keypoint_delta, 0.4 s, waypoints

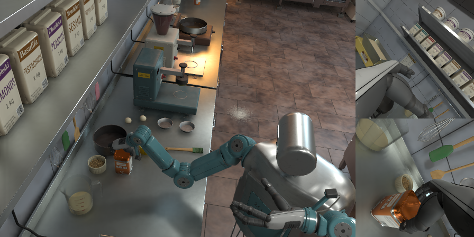R -185 1105 1064, 5 93 36, -99 0 15, 75, tips 15 4 125, 21 94 125, 4 94 125. L 239 664 515, -64 -1 76, 76 -7 64, 96, tips 15 12 123, 21 -106 124, 4 -106 125. Camera 1227, 4 63 77, 100 -7 0

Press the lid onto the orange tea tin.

R501510501485500501514500497t502538495i499475499m500487499 L500500500
